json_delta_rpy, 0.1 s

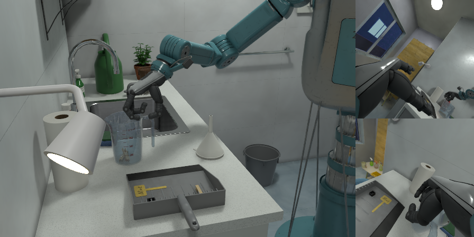R 533 -519 146, 26 19 -95, 74 -67 7, 11, tips 17 29 106, 17 66 108, 7 43 74. L 394 54 187, 8 -100 0, -96 -8 -25, 96, tips 15 12 123, 21 -106 124, 4 -106 125. Camera 1185 -70 460, -82 -44 -36, -47 88 -1

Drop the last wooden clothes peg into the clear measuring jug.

{"right": {"position": {"x": 4.1, "y": 13.8, "z": -6.1}, "rotation": {"roll": -0.1, "pitch": 0.3, "yaw": 3.6}}}
